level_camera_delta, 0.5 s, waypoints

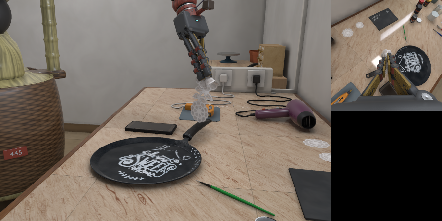R 110 130 852, 24 84 -49, -75 -16 -64, 3. Camera 1097, 0 27 96, 100 0 0

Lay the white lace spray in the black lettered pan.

R428546443501507501502
